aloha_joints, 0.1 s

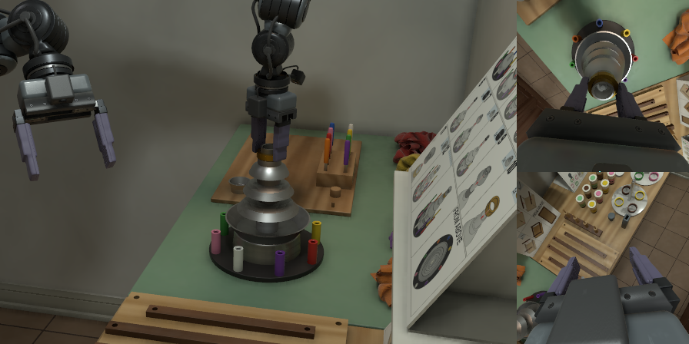R joints -19 58 -22 143 22 -88 61, 370 -336 1197, 56 -32 -77, -50 -87 0, 94. L joints 83 30 -113 103 -65 -12 55, 411 143 1073, 0 0 -100, 96 -30 0, 51. Torso joints 771. Camera 1033 -952 1561, -47 79 -39, 86 52 2
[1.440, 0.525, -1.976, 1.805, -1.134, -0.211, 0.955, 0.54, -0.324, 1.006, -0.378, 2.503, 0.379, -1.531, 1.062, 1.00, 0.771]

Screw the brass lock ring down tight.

[1.484, 0.511, -2.038, 1.816, -1.088, -0.195, 0.496, 0.48, -0.323, 1.006, -0.378, 2.503, 0.379, -1.532, 1.062, 1.00, 0.771]
